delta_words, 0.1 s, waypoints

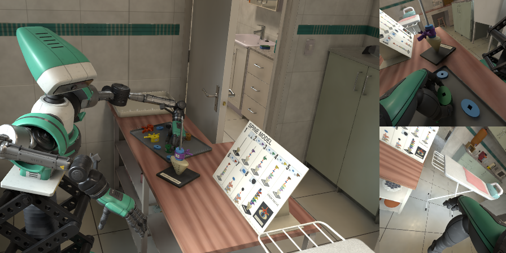R -140 731 890, 0 100 0, 100 0 2, 96, tips 15 -12 123, 21 106 124, 4 106 125, -13 107 122, -28 104 102. L -39 930 1776, -35 93 -14, -38 0 93, 29, tips 15 -17 124, 15 -78 125, 7 -43 71, -10 -40 64, -21 -39 57. Base. Camera 958, 3 41 91, 100 -7 0

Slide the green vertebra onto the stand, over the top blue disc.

R right 0 L up 2 close 14t500482497i501518497m500500498r500500498l501500498 B500500500
